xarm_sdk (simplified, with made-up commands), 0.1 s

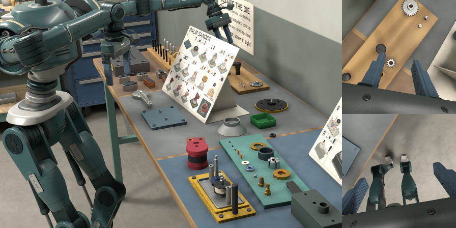R 392 -139 263, 0 0 -100, 0 -100 0, 110. L 512 611 171, 42 -18 -89, -41 -91 0, 44. Base. Camera 1248 -1614 832, -39 84 -39, 92 39 -6
right.set_servo_cartesian([392.3, -139.3, 262.9, -180.0, 0.0, 0.0])
right.set_gripper_position(850)
left.set_servo_cartesian([511.8, 611.1, 170.7, -179.7, -27.4, -24.2])
left.set_gripper_position(342)
base.move(0.0, 0.0, 0.0)

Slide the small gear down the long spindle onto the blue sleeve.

right.set_servo_cartesian([392.2, -139.4, 262.9, -180.0, 0.1, 0.0])
left.set_servo_cartesian([511.0, 613.2, 161.7, -179.7, -27.4, -24.2])
base.move(-0.2, 0.2, 0.0)
